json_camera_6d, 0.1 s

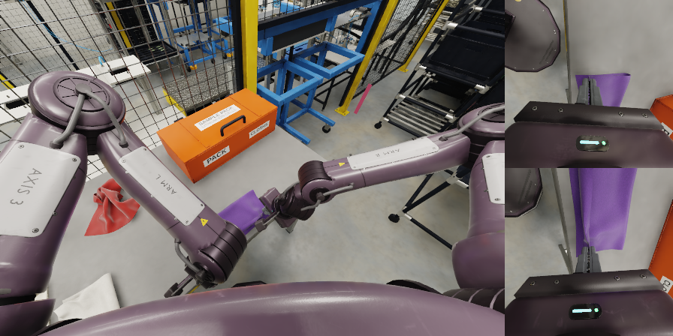R 48 144 637, -28 29 92, -62 -78 5, 2. L -129 263 547, -21 38 90, -60 -78 19, 2. Base. Head -6 53. Camera 621, 0 -60 -80
{"right": {"position": [0.048, 0.144, 0.637], "rotation": [-0.732, 0.552, -0.398, -0.620, -0.783, 0.054], "gripper": 0.002}, "left": {"position": [-0.129, 0.263, 0.547], "rotation": [-0.776, 0.496, -0.390, -0.596, -0.779, 0.194], "gripper": 0.002}, "base": [0.000, 0.000, 0.000], "head": [-0.099, 0.919]}

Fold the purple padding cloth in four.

{"right": {"position": [0.052, 0.145, 0.635], "rotation": [-0.733, 0.551, -0.400, -0.616, -0.787, 0.043], "gripper": 0.016}, "left": {"position": [-0.128, 0.265, 0.545], "rotation": [-0.787, 0.478, -0.390, -0.585, -0.779, 0.226], "gripper": 0.016}, "base": [0.000, 0.000, 0.000], "head": [-0.098, 0.919]}
